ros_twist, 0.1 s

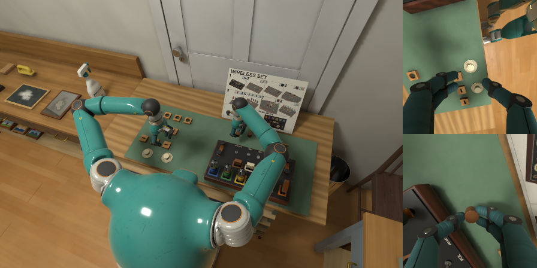R 565 -110 79, 0 0 -100, 91 -41 0, 17, tips 0 -16 145, 12 18 146, -12 18 147. L 330 195 215, -1 0 -100, -97 25 1, 42, tips 0 30 145, 12 -29 147, -12 -29 147. Base. Camera -133 -262 1118, 50 27 -82, 36 -93 -8

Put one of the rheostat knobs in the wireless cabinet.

right_twist: {linear: {x: -0.101, y: -0.085, z: 0.146}, angular: {x: 0.00, y: -0.03, z: 0.49}}
right_gripper: {position: 0.002}
right_thumb: {thumb_x: 0.000, thumb_y: 0.000, thumb_z: 0.000}
right_index: {index_x: 0.000, index_y: 0.000, index_z: 0.000}
right_middle: {middle_x: 0.000, middle_y: -0.012, middle_z: -0.006}
left_twist: {linear: {x: 0.000, y: 0.000, z: 0.000}, angular: {x: 0.00, y: 0.00, z: 0.00}}
left_gripper: {position: 0.042}
left_thumb: {thumb_x: 0.000, thumb_y: 0.000, thumb_z: 0.000}
left_index: {index_x: 0.000, index_y: 0.000, index_z: 0.000}
left_middle: {middle_x: 0.000, middle_y: 0.000, middle_z: 0.000}
cmd_vel: {linear: {x: 0.000, y: 0.000}, angular: {z: 0.00}}
